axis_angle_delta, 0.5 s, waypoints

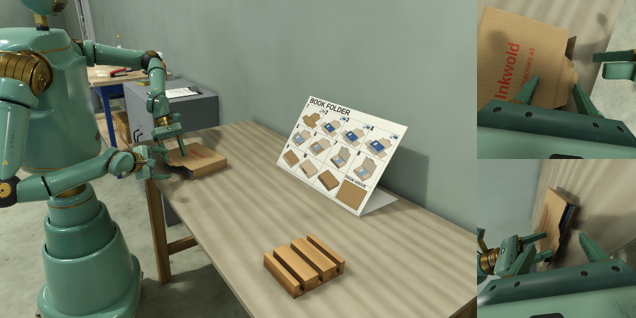R 400 -147 71, 70 60 -39, 5 -58 -81, 84. L 433 -57 59, 24 -43 -87, -86 -51 2, 66. Base. Camera 481 -1236 592, 15 89 -43, 99 -17 -1

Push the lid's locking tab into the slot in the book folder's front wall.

right position: 1.4 -1.5 -0.4; rotation: 0.88 0.36 -0.32 20.8
left position: -0.3 -0.1 -0.4; rotation: -0.26 0.95 -0.16 1.0; gripper: 6.5
base: 0.0 0.0 0.0
